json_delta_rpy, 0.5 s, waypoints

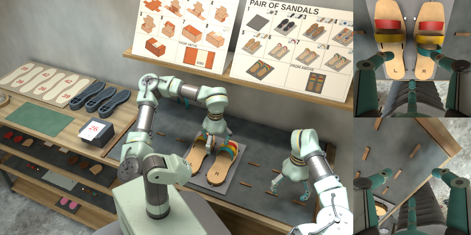R 518 -61 118, 0 0 -100, -74 -67 0, 93, tips 0 -55 147, 48 28 147, -47 27 147. L 408 260 127, 1 0 -100, 91 -42 1, 87, tips 0 52 147, 44 -26 147, -45 -25 147. Base. Camera -174 -482 1076, 37 66 -65, 86 -50 -2

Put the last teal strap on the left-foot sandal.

{"right": {"position": {"x": -0.3, "y": 0.4, "z": 0.1}, "grip": 0.65, "thumb": {"thumb_x": 0.0, "thumb_y": -0.2, "thumb_z": 0.0}, "index": {"index_x": 0.1, "index_y": 0.0, "index_z": -0.1}, "middle": {"middle_x": -0.3, "middle_y": 0.3, "middle_z": 0.0}}, "left": {"position": {"x": -20.8, "y": 139.2, "z": -28.5}, "rotation": {"roll": -1.3, "pitch": -3.6, "yaw": 31.8}, "grip": 0.62, "thumb": {"thumb_x": 0.0, "thumb_y": 0.8, "thumb_z": 0.0}, "index": {"index_x": 1.0, "index_y": -0.5, "index_z": 0.0}, "middle": {"middle_x": -1.3, "middle_y": -0.5, "middle_z": 0.0}}}
